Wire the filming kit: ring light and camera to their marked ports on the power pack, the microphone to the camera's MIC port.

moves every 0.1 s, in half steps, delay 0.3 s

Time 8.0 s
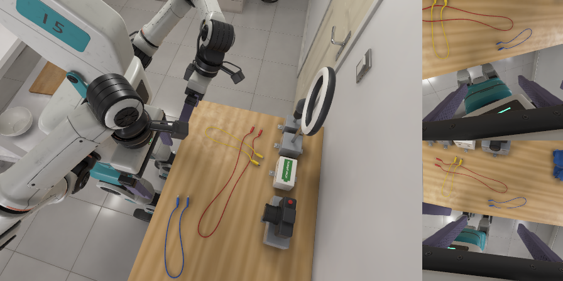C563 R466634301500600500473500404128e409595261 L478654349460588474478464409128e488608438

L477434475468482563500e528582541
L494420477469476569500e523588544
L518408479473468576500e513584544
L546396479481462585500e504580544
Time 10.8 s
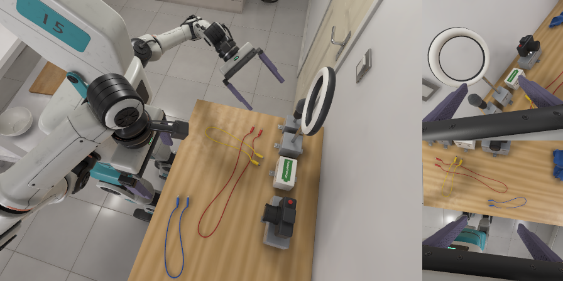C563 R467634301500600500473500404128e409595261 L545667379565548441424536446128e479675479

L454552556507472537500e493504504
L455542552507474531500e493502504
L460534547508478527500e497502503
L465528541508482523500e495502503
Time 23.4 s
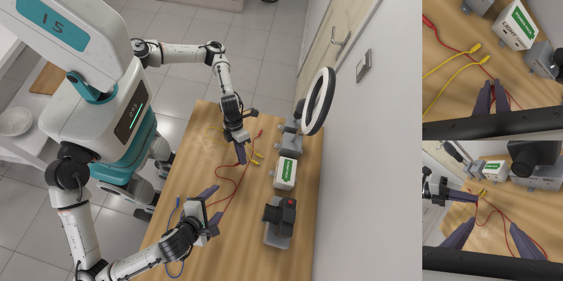C563 R504709300541569559512560421082e412697241 L528727338522585452535448422011e500680444

R513522521 L488498460487514499500
R506508509500502500500 L493498481493508498500
R500502502 L499500496498502499500
hold
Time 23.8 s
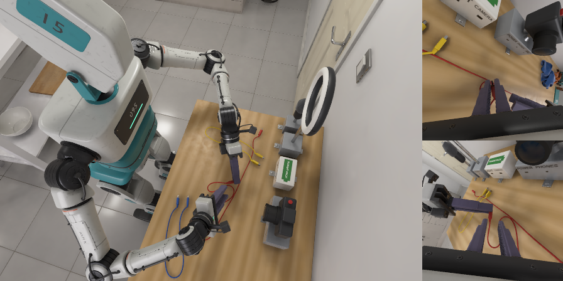C563 R510719310540561568511571430027e415705248 L521726319513573433514432428011e500686438

hold
hold
hold
R504506507
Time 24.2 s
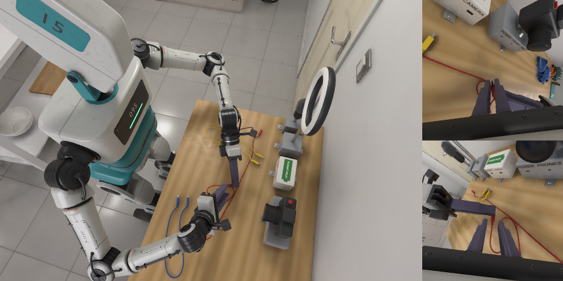C563 R511721312540561568511571430027e415706248 L521726317511571430511429430011e500687437

R508514517
R510522526
R513526530
R509522522
R508512515500500498473
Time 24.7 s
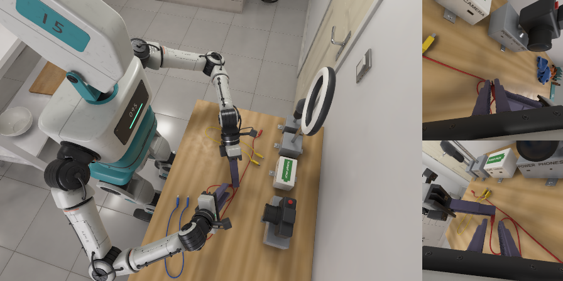C563 R511722313540561568511571430027e416707249 L521726317511571430511429430011e500687437

R503506505
hold
hold
R500500500
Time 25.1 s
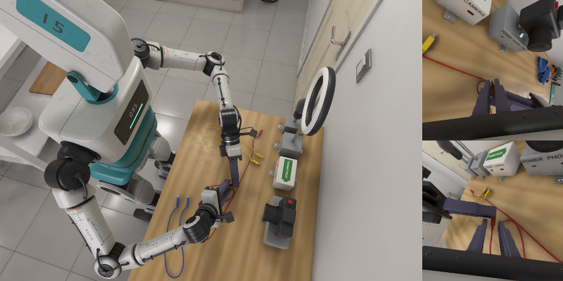C563 R514726318540561568511571430027e418709252 L521726317511571430511429430011e500687437

hold
L500500500500500500513
hold
hold
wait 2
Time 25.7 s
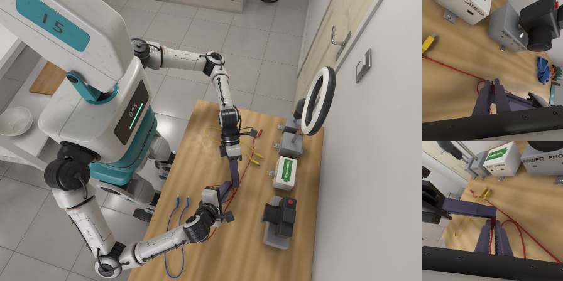C563 R514727318540561568511571430011e418709252 L521726317511571430511429430011e500687437

L500492508
L500484518
L504472534502502500500
R500500498 L511466545508506498504
R504500489496504499500 L523470554519510495500
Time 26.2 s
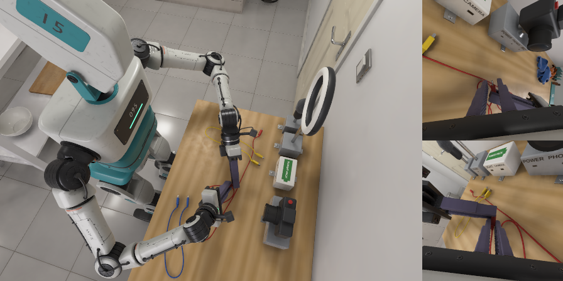C563 R514727318540561568511571430011e418709252 L521725317511571430511429430024e500686438

R507498476487508499500 L532480558529518491500
R511496458477512497500 L543492560536524487500
R517496440467518498500 L549500560543530481500
R522496427459522500500 L553504557543532475500
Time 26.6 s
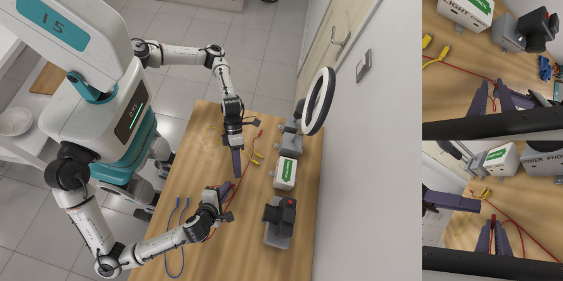C563 R514727317541562567511570429011e418709252 L523719327510575435506434425027e500681443

R524496418453526501500 L553504557540532470500
R523494414451528503500 L553506557535534467500e507462494
R523494414452526505500 L550506554531534466500
R526498420456524506500 L544510547526530469500
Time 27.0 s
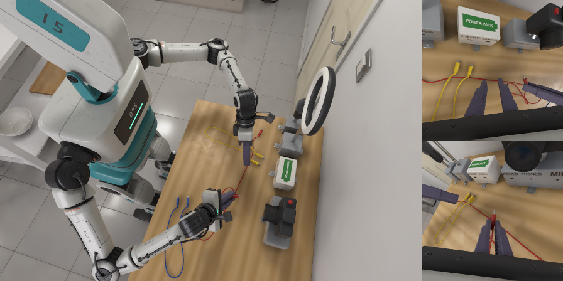C563 R518726305549575545502551414011e420704248 L534718340510590458481460410028e504671439

R528502428461522507500 L536516537521524474500
R531510441468518506500 L523518525512516483500
R535520457479512505500 L511516512506510490500
R535528473490506502500 L503512505503504495500
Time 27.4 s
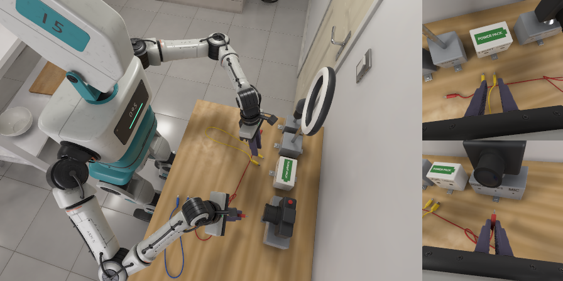C563 R523725287552585506482518403011e429697248 L544720352524594475452490413028e505665439

R533528484496502501500
R525522492
R516514496
R508506498
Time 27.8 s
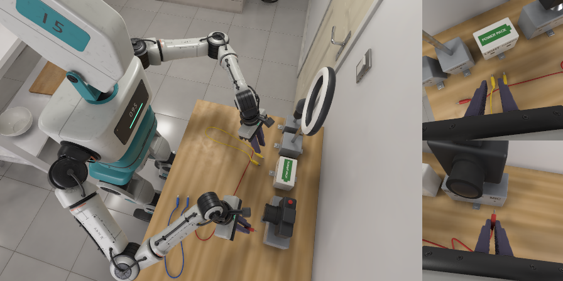C563 R530729277548587486472500404011e436695251 L548723355531593479444500417028e504665441

R502502500
hold
hold
R505504503
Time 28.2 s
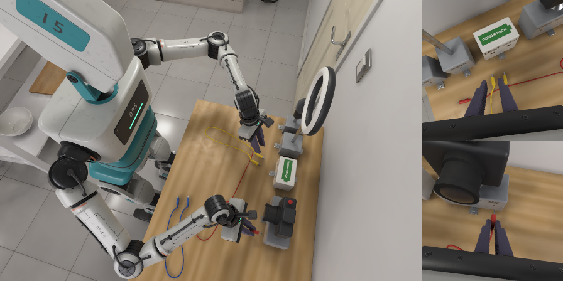C563 R534732275548587486472500404011e438696253 L547723355531593479444500417028e504665441

R511506504500500498500
R513504501
R510500498
R510498498
R512498497
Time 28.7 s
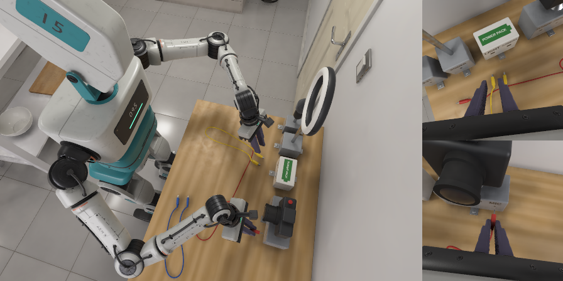C563 R535733276548586486472500404011e438696253 L547723355531593479444500417028e504665441

R512500497
R512500497
R514500497
R516500496
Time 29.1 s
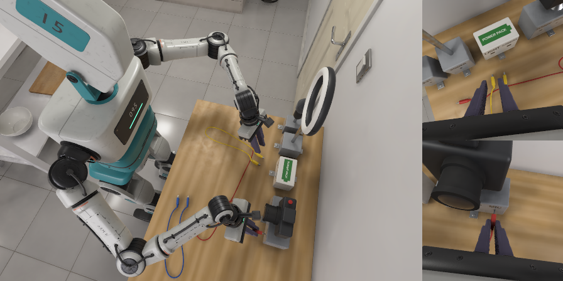C563 R538733275548586486472500404011e440696254 L547723355531593479444500417028e504665441

R516500496
R517500494
R521500493
R523500492
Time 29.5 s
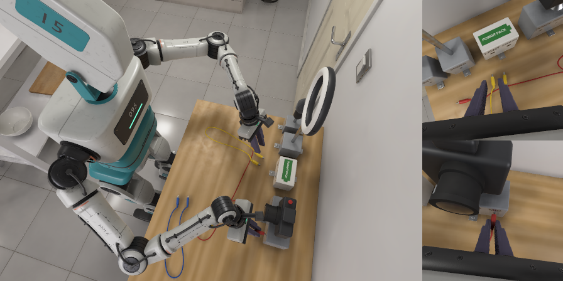C563 R539733275548587486472500404011e441696255 L547723355531593479444500417028e504665441

R518500496
hold
hold
R511500495
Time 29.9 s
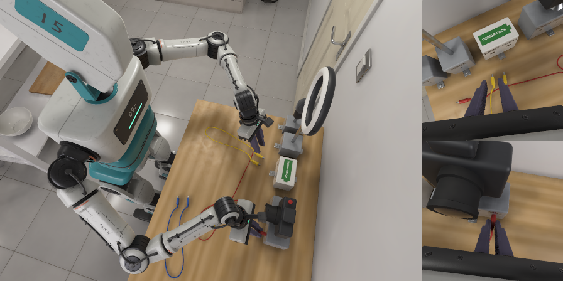C563 R541733274547587486472500404011e442695256 L547723355531593479444500417028e504665441

R504500499
R498500500
R496500501
R494500501
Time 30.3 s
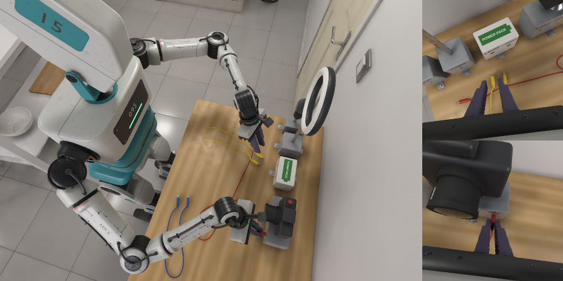C563 R541733274547587486472500404011e442695256 L547723355531593479444500417028e504665441

hold
hold
R494498501500500502514
hold
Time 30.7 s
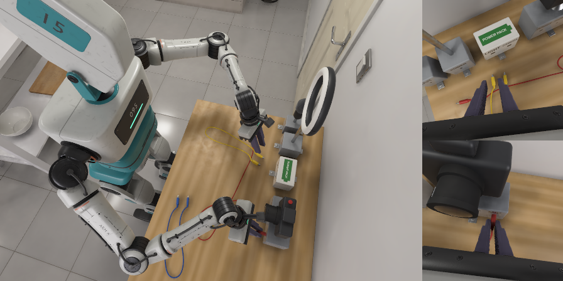C563 R541733274549586486472500404011e441696255 L548723355531593479444500417028e504665441

hold
hold
hold
R500502500
R498496500 L500506500
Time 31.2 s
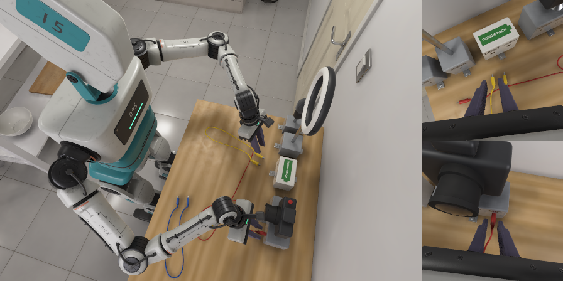C563 R540733275548586486472500404025e441696255 L547723355531593479444500417028e504665441

R496486501 L500516500
R488470503 L502534500
R477454506500498500500 L503552497
R460442505500494500504 L503558497
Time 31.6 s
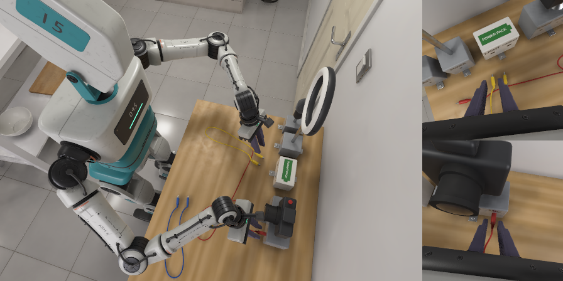C563 R539732275548587486472500404025e441696255 L547724355531593479444500417028e504666441

R440438506500492502500 L503550497
R422442508500488502500 L505536497
R408446510501484504500 L503524497
R397448508501482504500 L501512498500500500473
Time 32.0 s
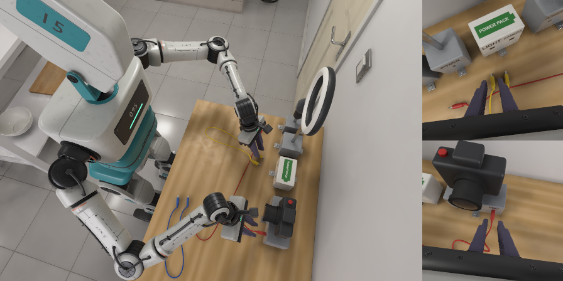C563 R533722276549586487475500403025e440693252 L548735355531593479444500417028e504670440

R395448509501482504500e444470456
R401452509501482506500e443452452 Le500494502
R412456509501484506500e447450457
R430466507501486504500e456462471 L500500502
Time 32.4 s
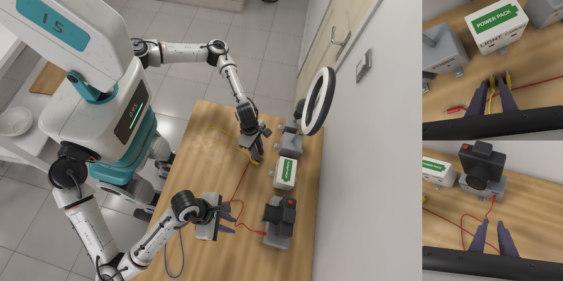C563 R512709278549587493486500401026e430690244 L549739354531593479444500417028e503673439

R452476505501490504500e466464477
R474488502e478472485
R490496500500498502500
hold
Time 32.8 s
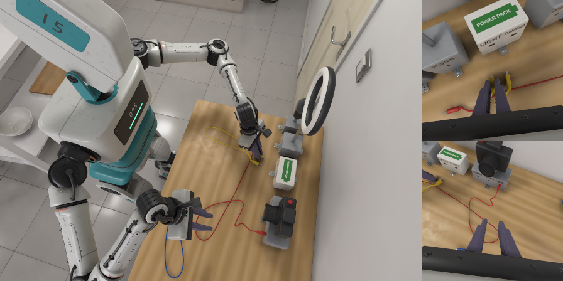C563 R495700279548588499498500400029e418681235 L549739354531593479444500417010e504673439

hold
L500494500
L500484500
L500468502
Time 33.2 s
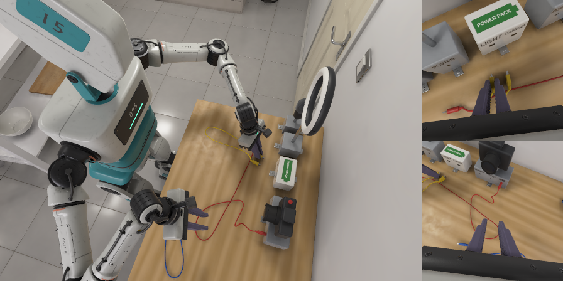C563 R492699279547588499499500400029e415677233 L549739354531593479444500417010e504673439

L501452506
L500448510
L500456510
L500474508
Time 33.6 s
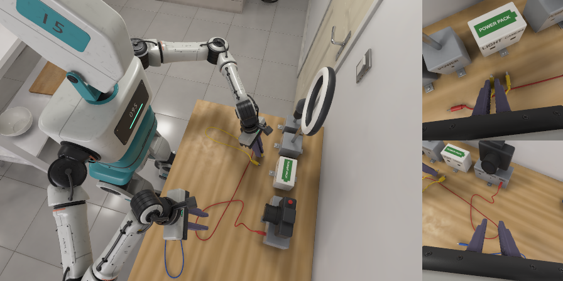C563 R492699279547588499499500400029e415677233 L549734355531593479444500417010e504671440

L501490504
hold
hold
L505496511500494500500
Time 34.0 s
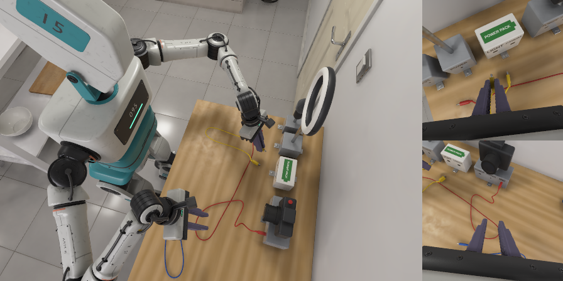C563 R492699279547588499499500400029e415677233 L549726357531593479444500417010e504667442

L508492527500484500500
L517490543500474500500e495488522
L526492556500466500500
L535500551500468500500
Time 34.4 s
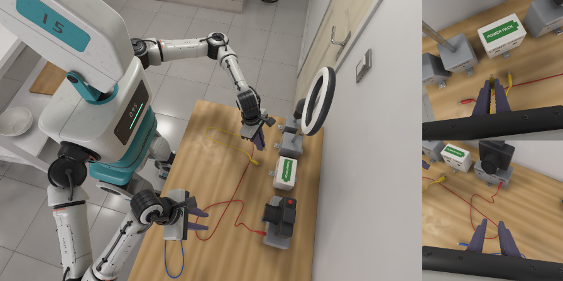C563 R492699279547588499499500400029e415677233 L550726359532593480447500415010e504667442

L539512536502476500500
R500500500 L539524515502486500500
L535530500
L527524493500498498500
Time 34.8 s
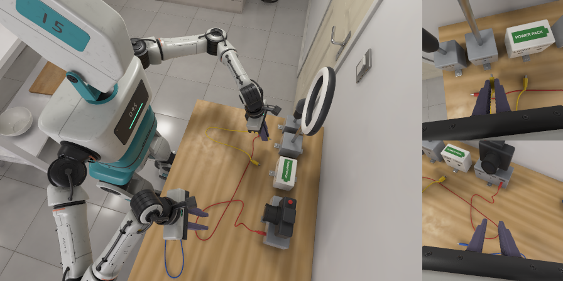C563 R492699279547588499499500400029e415677233 L556725369535593488468500405010e503666446

L517514494
L508506498
hold
hold
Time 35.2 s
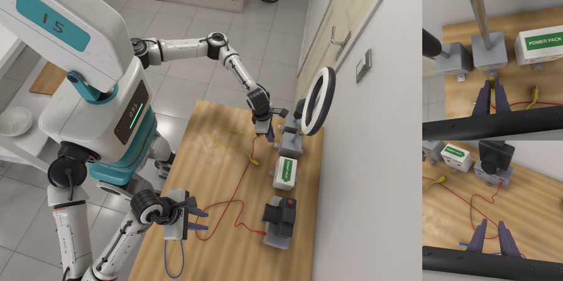C563 R492699279547588499499500400029e415677233 L563730369536593490472500404010e503668443

hold
L505500495
L510500489500500502500
L512500489
L511500495
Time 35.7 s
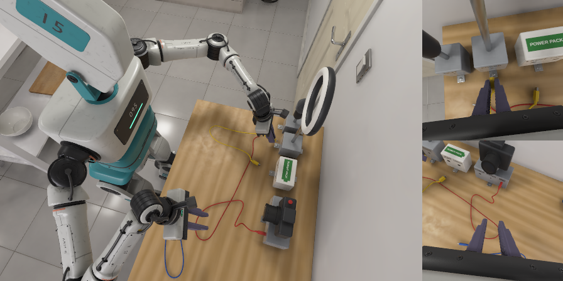C563 R492699279547588499499500400029e415677233 L564731369536593490472500404010e503668443

L510498498
L510498498
L511500495
L513500495
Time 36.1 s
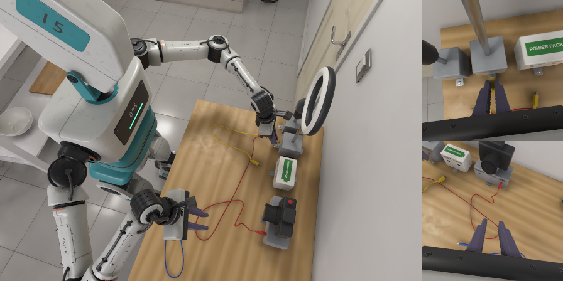C563 R492699279547588499499500400029e415677233 L566731368535593490472500404010e504668439

L515500494
L519500493
L521500493
L523500492
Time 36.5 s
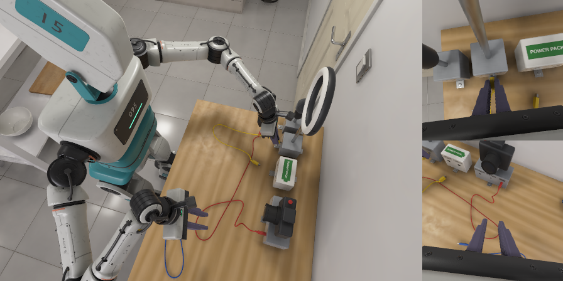C563 R492699280547588499499500400029e415677233 L567731367535593490472500404010e505668438

L519500493
hold
hold
L510500498
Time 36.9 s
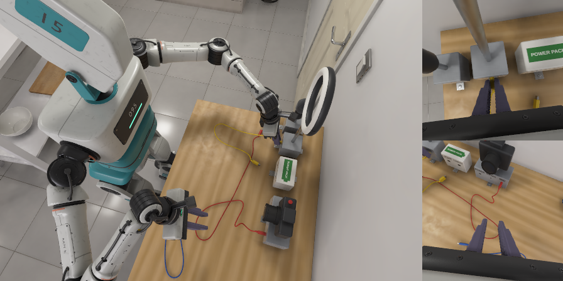C563 R492699280547588499499500400029e415677233 L569731367534594491472501404010e505668436

L504500499
L500500500
L496500501
hold
hold
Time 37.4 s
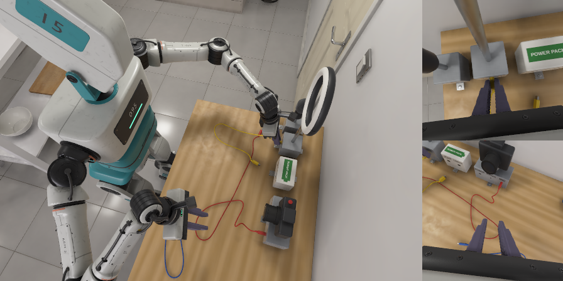C563 R492699279547588499499500400029e415677233 L569731367535593491472500404010e505668436

L494498501500500500514
hold
hold
L494498501
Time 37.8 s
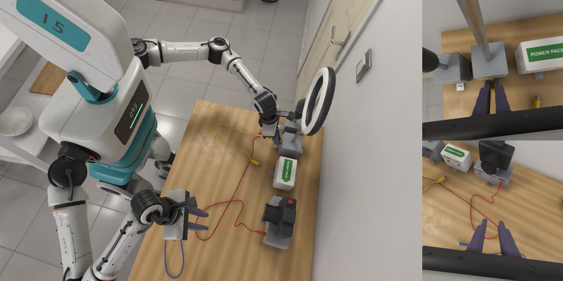C563 R493699279547588499499500400029e415677233 L569731367536593490472500404010e505668437

hold
hold
R500502502 L500500500
R502502510506504499500 L498490500e501486504
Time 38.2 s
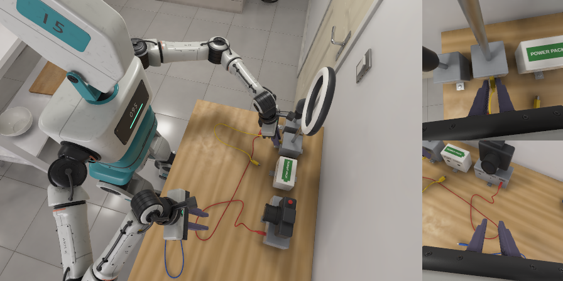C563 R492699279547588499499500400029e415677233 L568731367536593490472500404024e505668438

R507504519512506499500 L494476499
R512506532522510499500 L486462493501504504500
R519508547532516496500 L475456481502508510500
R523512560539520493500 L461464458507516519500
